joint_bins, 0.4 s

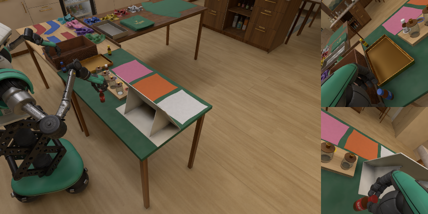R joints 34 70 -12 131 53 -95 57, 453 -311 1000, 0 0 -100, 95 -32 0, 11, tips 15 35 125, 24 59 125, 6 63 126, -10 42 56, -22 42 51. L joints 15 62 8 142 56 -95 41, 403 271 993, 0 1 -100, -100 0 0, 41, tips 15 -19 124, 21 -75 125, 4 -75 125, -12 -76 122, -27 -78 110. Torso joints 233. Base. Camera 67 -1270 1792, 49 53 -69, 75 -67 2

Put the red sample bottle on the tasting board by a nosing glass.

201 80 62 129 113 85 150 1 128 128 128 128 128 128 128 128 128 128 128 128 128 128 128 129 128 128 128 129 127 128 111 128 128 128 128 128 128 128 128 128 128 128 128 128 128 128 127 128 128 128
